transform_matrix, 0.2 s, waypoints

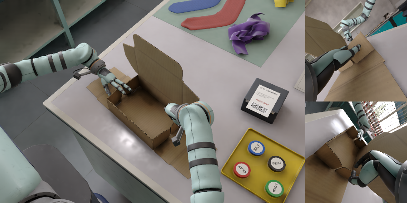R 513 -135 83, 17 4 -99, 13 99 6, 5, tips 14 25 91, 15 48 92, 5 38 54. L 482 145 -3, -7 -54 -84, -18 84 -52, 41, tips 58 -73 73, 29 -122 79, 5 -133 81. Base. Camera 140 -480 924, 37 44 -82, 71 -70 -6
right matrix: -0.977 0.132 0.168 0.513 0.140 0.989 0.038 -0.135 -0.161 0.060 -0.985 0.083; gripper: 0.005; thumb: 0.014 0.025 0.091; index: 0.015 0.048 0.092; middle: 0.005 0.038 0.054
left matrix: -0.982 -0.177 -0.067 0.482 -0.114 0.837 -0.535 0.145 0.151 -0.518 -0.842 -0.003; gripper: 0.041; thumb: 0.058 -0.073 0.073; index: 0.029 -0.122 0.079; middle: 0.005 -0.133 0.081
base: 0.000 0.000 0.000

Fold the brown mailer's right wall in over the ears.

right matrix: -0.971 0.208 0.121 0.507 0.221 0.970 0.101 -0.166 -0.096 0.125 -0.987 0.100; gripper: 0.026; thumb: 0.013 0.010 0.092; index: 0.013 0.065 0.092; middle: 0.005 0.037 0.058
left matrix: -0.980 -0.184 -0.074 0.482 -0.118 0.842 -0.527 0.145 0.159 -0.508 -0.847 -0.007; gripper: 0.039; thumb: 0.057 -0.074 0.073; index: 0.029 -0.121 0.081; middle: 0.002 -0.130 0.084
